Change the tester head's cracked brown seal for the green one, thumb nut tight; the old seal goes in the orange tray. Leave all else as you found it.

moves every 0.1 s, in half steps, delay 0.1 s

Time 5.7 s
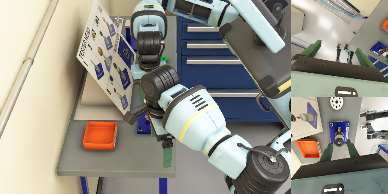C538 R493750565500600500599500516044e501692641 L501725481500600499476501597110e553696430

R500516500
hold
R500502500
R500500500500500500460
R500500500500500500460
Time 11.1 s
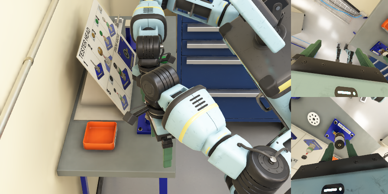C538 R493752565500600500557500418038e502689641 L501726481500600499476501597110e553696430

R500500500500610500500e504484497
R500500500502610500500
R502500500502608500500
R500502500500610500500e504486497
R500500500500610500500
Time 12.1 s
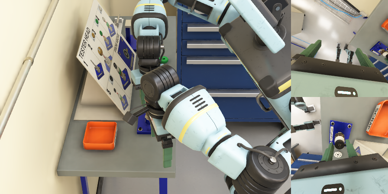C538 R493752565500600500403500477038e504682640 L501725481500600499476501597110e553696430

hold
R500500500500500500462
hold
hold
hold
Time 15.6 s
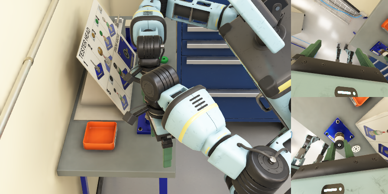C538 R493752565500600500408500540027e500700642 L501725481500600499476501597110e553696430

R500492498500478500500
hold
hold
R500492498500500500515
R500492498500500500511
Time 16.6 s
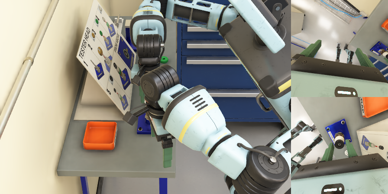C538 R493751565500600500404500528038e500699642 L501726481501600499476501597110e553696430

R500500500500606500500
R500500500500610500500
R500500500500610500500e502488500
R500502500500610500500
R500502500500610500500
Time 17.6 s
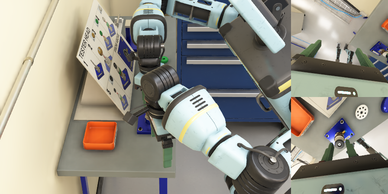C538 R493751565500600500570500572038e501694641 L501725481500600499476501597110e553696430

R500500500500608500500
R500500500498610500500e504484503
R500500500500610500500
R500500500500610500500
R500502500500608500500
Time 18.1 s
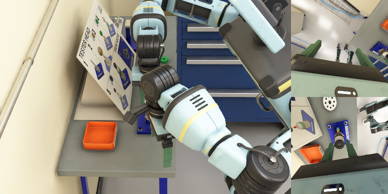C538 R493751565500600500597500476038e501691641 L501725481500600499476501597110e553696430

R500500500500608500500e504484499
R500500500500610500500
R500500500502610500500
R500502500502610500500
R500502500500610500500e504484497
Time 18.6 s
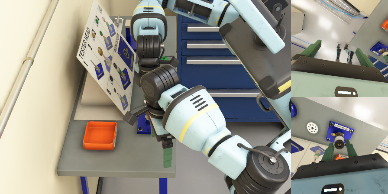C538 R493751564500600500528500404038e502688641 L501725481500600499476501597110e553696430

R500500500500608500500
R500498500500610500500
R500500500500610500500e504484497
R500500500500610500500
R500502500502608500500
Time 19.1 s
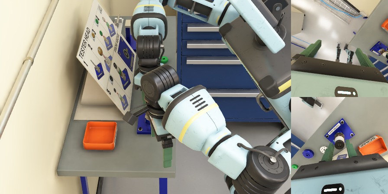C538 R493751564500600499432500427038e503684640 L501725481500600499476501597110e553696430

R500502502502602500500e503486496
R500500500500564500500
R502500500500522500500
R500500500
hold
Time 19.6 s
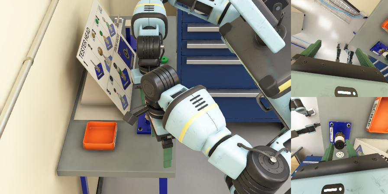C538 R493752565500600500402500478038e504682639 L501725481500600499476501597110e553696430

R500500500500500500462
hold
hold
hold
R500500500500492500500
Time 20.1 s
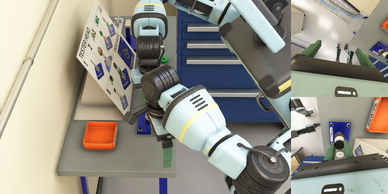C538 R493752565500600500402500478027e504682639 L501725481500600499476501597110e553696430

R500500500500452500500
R500498500500412500500e499508504
R500498500500394500500
R500498500500392500500
R500498500500390500500
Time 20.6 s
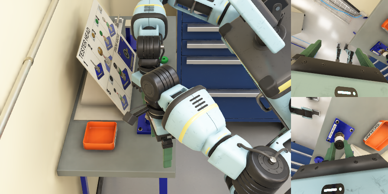C538 R493752565500600500436500423027e503685640 L501726481500600499476501597110e553696430

R500498500500390500500e498508502
R500498500500390498500
R500498500500390498500
R500496500500390500500
R500496500498390500500e498512502
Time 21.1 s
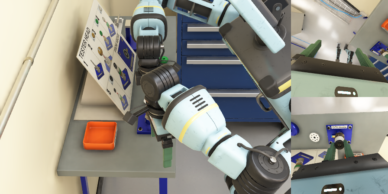C538 R493752565500600500534500406027e502689641 L501725481500600499476501597110e553696430

R500496500498390500500
R500496500500390500500
R500496500500390500500e498508498
R500496500500390500500
R500496500500390498500
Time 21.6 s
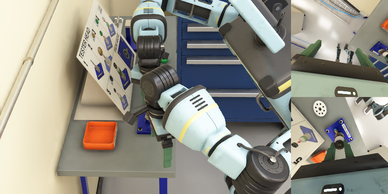C538 R493752565500600500598500482027e501692641 L501725481500600499476501597110e553696430

R500494500500392498500e500504502
R500494500500392500500
R500494500500390500500
R500494500500390498500e498508498
R500494500500390500500
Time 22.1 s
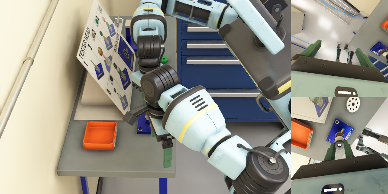C538 R493752565500600500565500576027e501695641 L501725481500600499476501597110e553696430

R500494500500390500500
R500494500500390500500e500502502
R500494500500390500500
R500492500500390500500
R500492500500390500500
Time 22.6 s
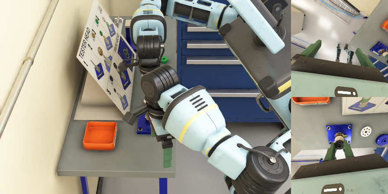C538 R493751565500600500467500594027e500698642 L501726481500600499476501597110e553697430

R500492500500390500500e500500498
R500492500500390500500
R500492500500398500500
R500492500500438500500
R500492500500478500500
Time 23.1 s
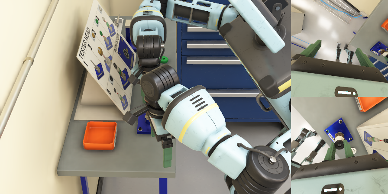C538 R493751565500600500403500526027e500700641 L501726481501600499476501597110e553696430

hold
hold
R500492500500500500514
R500492500500500500511
hold
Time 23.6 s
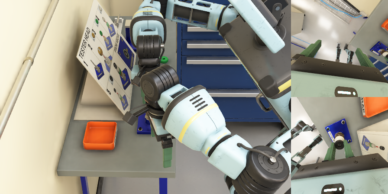C538 R493750564500600500402500522038e500700642 L501725481500600499476501597110e553696430

hold
R500502500500508500500
R500502500500546500500
R502502500500588500500e500490500
R502502500500606500500
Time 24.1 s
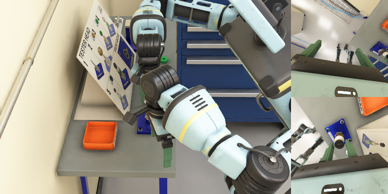C538 R493750565500600500411500545038e500699641 L501726481500600499476501597110e553696430

R500500500500610500500
R500500500500610500500e502488500
R500502500500610500500
R500502500500608500500
R500500500500608498500e503490504
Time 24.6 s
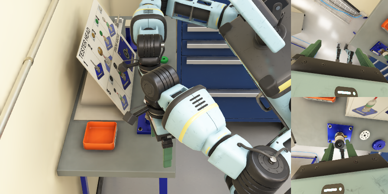C538 R493751564500600500493500600038e500697641 L501725481500600499476501597110e553696430

R500500500500610500500
R500500500500610500500
R500500500500610500500e503490504
R500500502500610500500
R500500500500610500500e502488500
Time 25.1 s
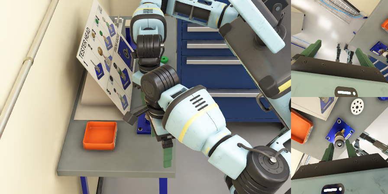C538 R493751565500600500583500556038e501694641 L501725481500600499476501597110e553696430

R500500500500610500500
R500500500500608500500e504484499
R500502500500608500500
R500500500500610500500
R500500500500610500500
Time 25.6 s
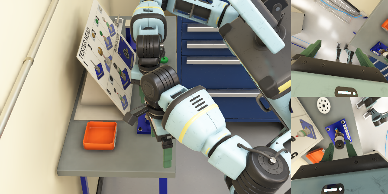C538 R493751565500600500590500457038e502691641 L501726481500600499476501597110e553697430

R500500500500610500500e504482497
R500500500502610500500
R500500500502610500500
R500502500500608500500
R500500500500608502500e504484497
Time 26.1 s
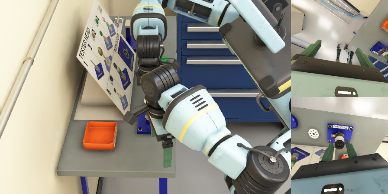C538 R493751565500600500508500400038e502688641 L501726481500600499476501597110e553696430

R500500500500610500500
R500500500500610500500
R500500500500610500500e505480495
R500500500500610500500
R500500500500602500500
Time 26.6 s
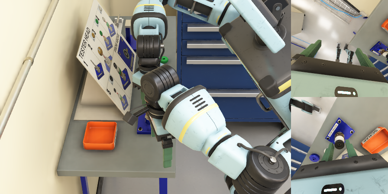C538 R493751565500600500418500443038e504683640 L501726481501600499476501597110e553696430

R500502500500562500500
R500500500500522500500
R500500500
hold
R500500500500500500462
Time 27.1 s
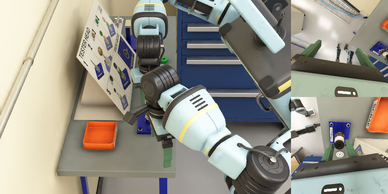C538 R493751565500600500402500478038e504682640 L501725481500600499476501597110e553696430

hold
hold
hold
hold
R500500500
R500500500500492500500
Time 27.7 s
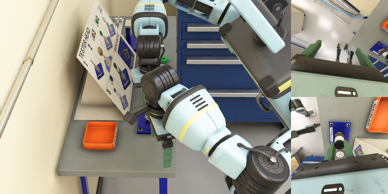C538 R493751565500600500402500478027e504682640 L501725481500600499476501597110e553696430

R500500500500454500500
R500500500500412500500e496512501
R500500500500394500500
R500498500500390500500
R500498500500390500500e498510502
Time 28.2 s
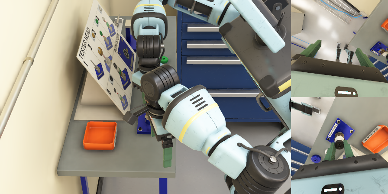C538 R493751565500600500444500417027e503686641 L501726481500600499476501597110e553696430

R500498500500390500500
R500498500500390500500
R500498500500390500500
R500498500500390500500e498506498
R500498500500390500500
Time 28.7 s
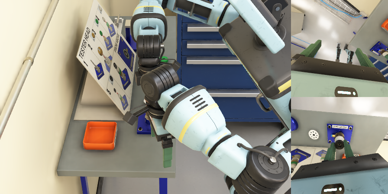C538 R493751565500600500544500410027e502689641 L501725481500600499476501597110e553696430

R500498500500392500500
R500496500500390500500
R500496500500390500500e498510502
R500496500500390500500
R500496500500390500500e498508500
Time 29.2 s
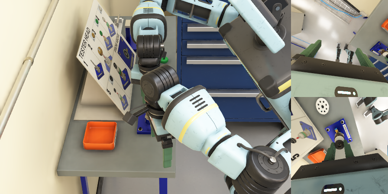C538 R493751565500600500600500493027e501693641 L501726481501600499476501597110e553696430

R500496500500390500500
R500496500500392500500
R500496500500392500500e500504500
R500496500500390500500
R500494500500390500500
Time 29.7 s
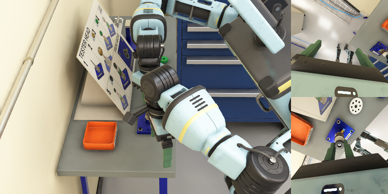C538 R493751565500600500557500582027e501695641 L501726481501600499476501597110e553697430

R500494500500390500500e498508498
R500494500500390500500
R500494500500390500500e500502500
R500494500500390500500
R500494500500390500500
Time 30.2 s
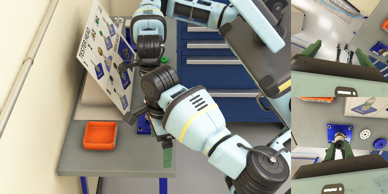C538 R493751565500600500458500591027e500698641 L501726481501600499476501597110e553697430

R500494500500390500500e500504500
R500494500500390500500
R500492500500398500500
R500492500500436500500
hold
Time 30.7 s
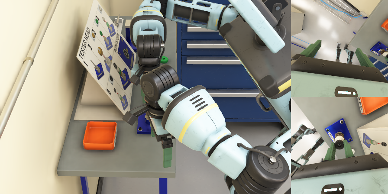C538 R493751565500600500402500522027e500700642 L501726481501600499476501597110e553696430

hold
hold
R500492500500500500514
R500492500500500500511
hold
hold
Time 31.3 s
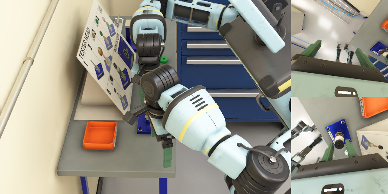C538 R493750565500600500402500522038e500700642 L501725481500600499476501597110e553696430

R500504500500524500500
R500504500500570500500e500490500
R502502500500600500500
R502500500500608500500
R500500500500610498500e502490500
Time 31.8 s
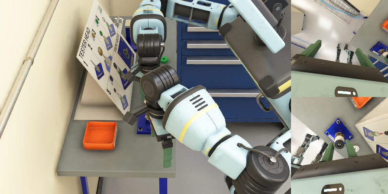C538 R493750564499600500428500570038e500698641 L501726481500600499476501597110e553696430

R500502502500610498500
R500502500500610500500
R500500500500610500500e502488498
R500500500500608500500
R500500500500608500500
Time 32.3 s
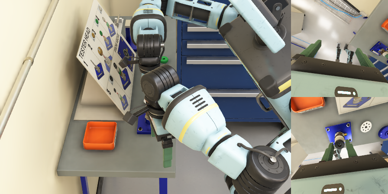C538 R493750565500600500524500597038e501696641 L501725481500600499476501597110e553696430

R500502500500610500500e502490500
R500500500500610500500
R500500500500610500500
R500500500500610500500e502488498
R500500500500608500500
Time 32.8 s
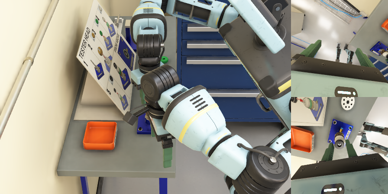C538 R493751565500600500596500528038e501693641 L501725481500600499476501597110e553696430

R500500500500610500500e504484499
R500502500500610500500
R500500500500610500500
R500498500500608500500
R500500500500608500500e504482497
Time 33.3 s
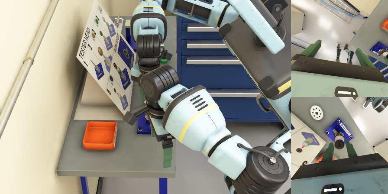C538 R493751565500600500565500424038e502690641 L501725481500600499476501597110e553697430

R500502500500610500500
R500500500500610500500
R500500500502610500500
R500500500502610500500e503482496
R500502500500610500500
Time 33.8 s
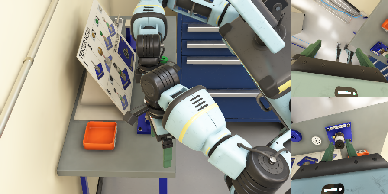C538 R493751565500600500477500403038e503686640 L501726481501600499476501597110e553696430

R500500500500610500500
R500500500500584500500
R500500500500540500500
Re502492498
hold
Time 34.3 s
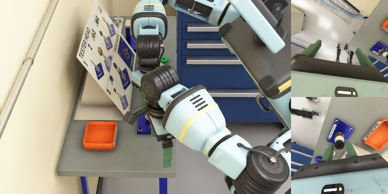C538 R493751565500600500420500440038e503684640 L501725481501600499476501597110e553696430

hold
hold
R500500500500500500462
hold
hold
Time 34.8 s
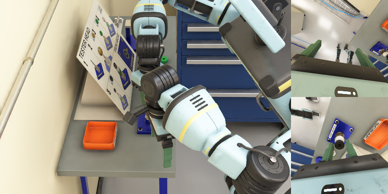C538 R493751565500600500420500440028e503683640 L501726481501600499476501597110e553696430

hold
R500500500500476500500
R500500500500432500500
R500500500500402500500
R500500500500394500500e496514503
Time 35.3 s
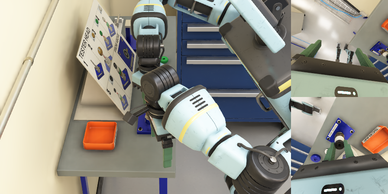C538 R493751565500600500453500412027e503686640 L501725481500600499476501597110e553696430

R500498500500394500500
R500498500500394500500e498508502
R500498500498392500500
R500498500500392500500
R500498500500392500500
